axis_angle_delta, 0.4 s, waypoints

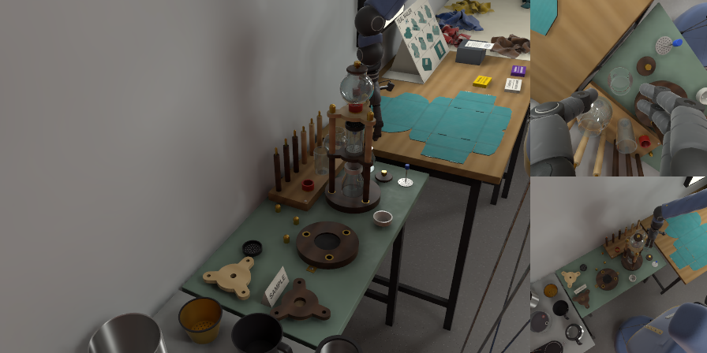R 652 -417 113, -1 1 -100, -63 78 1, 68, tips 0 -46 176, 15 44 178, -15 44 178. Base. Camera 163 998 946, 44 -70 -56, -87 -50 -7

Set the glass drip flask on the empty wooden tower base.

position: 0.0 -0.1 -3.1; rotation: 0.30 -0.94 -0.13 0.5; gripper: 6.8; thumb: 0.0 0.0 0.0; index: 0.0 0.0 0.0; middle: 0.0 0.0 0.0
base: 0.0 0.0 0.0
